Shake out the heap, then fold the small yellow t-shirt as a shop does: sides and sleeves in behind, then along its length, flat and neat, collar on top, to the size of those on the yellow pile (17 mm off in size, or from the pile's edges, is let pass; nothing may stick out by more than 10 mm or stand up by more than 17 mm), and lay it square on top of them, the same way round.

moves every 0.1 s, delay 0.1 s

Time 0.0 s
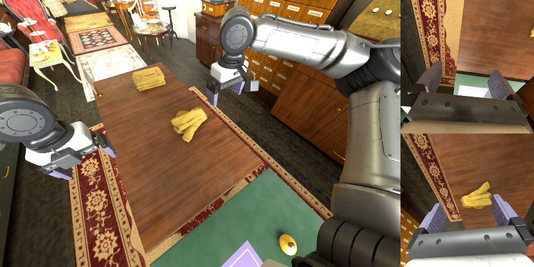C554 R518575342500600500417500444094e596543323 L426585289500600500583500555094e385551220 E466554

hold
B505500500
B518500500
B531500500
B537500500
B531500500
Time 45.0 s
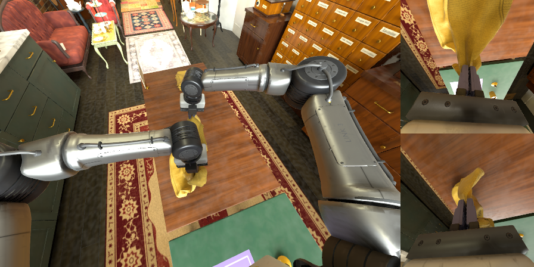C558 R490622349490599505599509506004e571559323 L494621291509600500599491506002e414560267 E476558

R505503501 L505504501
hold
R500500500499500500500 L500500500
hold
hold
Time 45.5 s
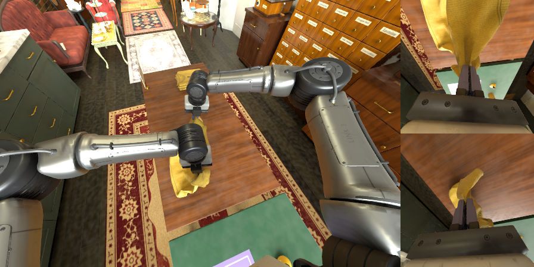C558 R492624349490599505599509506004e572559323 L496622291510600501599490506002e415561267 E476558

hold
hold
R499500500 B500501499
R497500500500499500500 L499500500500499500500 B500500497
R494500499 L496500500 B500500495
R494500499500498500500 L496500500500498500500 B500500493
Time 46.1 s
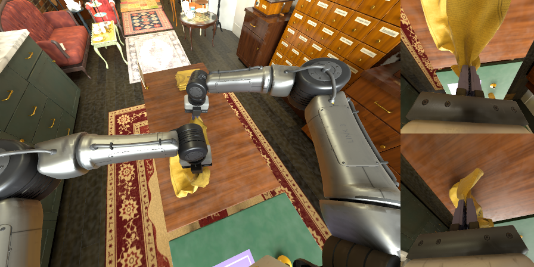C558 R491624349490599504599510506004e571559323 L496622291510600501599490506002e415561267 E476558

R490500498 L493500498 B500500491
R487500498500498500500 L492500498500498500500 B500500489
R486499498500497500500 L492500498500497500500 B500500487
R483500497500496500500 L490500498500496500500 B500500484
R482500496500496500500 L489500497500496500500 B500500482
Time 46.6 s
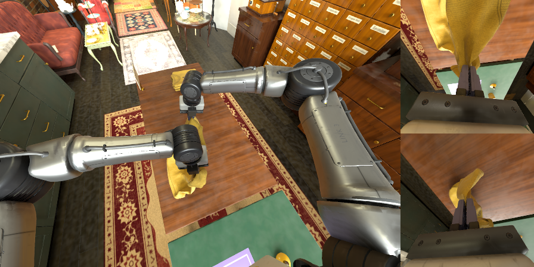C558 R485623348490599504599510510004e566560323 L492622290510600501599490510002e411561266 E476558

R480500495500496500500 L488500497499496500500 B500500481
R479500495500496500500 L487500497499496500500 B500500480
R478500495500496500500e479499499 L486500496500496500500 B500500478
R476500494500496501500 L485500495500496500500 B500500477
R475499493500495501500 L485500495500495500500 B500500476
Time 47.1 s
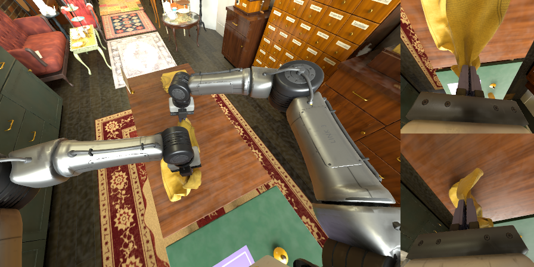C558 R475624346490599503598509517004e556561323 L486622289510600502598490517002e405561263 E476558

R475500493500495500500 L485500495500495500500 B500500476
R475500492500495500500 L485499495500495500500 B500500475
R475501491500495500500 L484500494500495500500 B500500475
R475500491500495500500e476500495 L484500494500495500500 B500500474
R475499491501495500500 L485500493500495500500e487496489 B500500475
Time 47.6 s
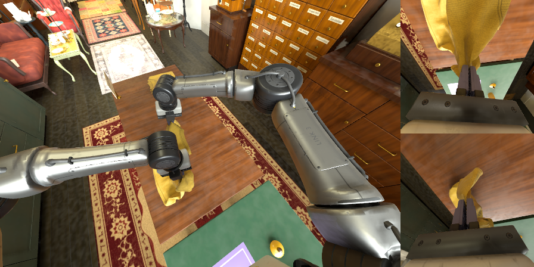C558 R462624342489599502596510526004e544563321 L478622286509600502596490526002e398561258 E476558

R476499491501495500500 L485500494500495500500 B500500475
R477500490500495500500 L486500493500495500500 B500500476
R478501490500496500500 L486500493500495500500 B500500477
R478500490500496500500 L487499493500496500500 B500500478
R479500490500496500500 L488500494500496500500 B500500479
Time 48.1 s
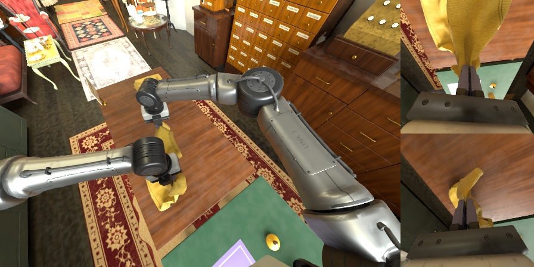C558 R450624337489599502594510534004e533564318 L470622283509600503594490534002e392560252 E476558

R481500491500496500500 L489500495500496500500 B500500480
R484500492500496500500 L490500495500496500500 B500500482
R486500492500497500500 L491500495500497500500 B500500484
R487500492500498500500 L492500495500497500500 B500500486
R488500494500498500500e489498494 L493500495 B500500488
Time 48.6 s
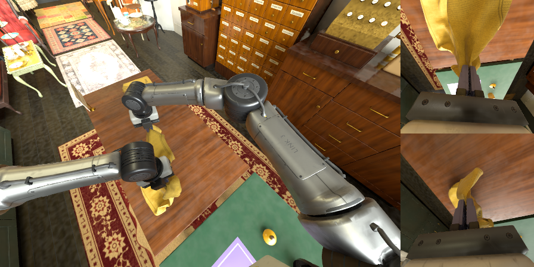C558 R441624333489599501591510540004e525565315 L465622280509600504591490540002e387560247 E476558

R490500495500498500500 L494500496500498500500 B500500490
R492499496500498500500 L495500498 B500500492
R495500497 L497499499500499500500 B500500494
L499500499500499500500 B500500496
R499500499
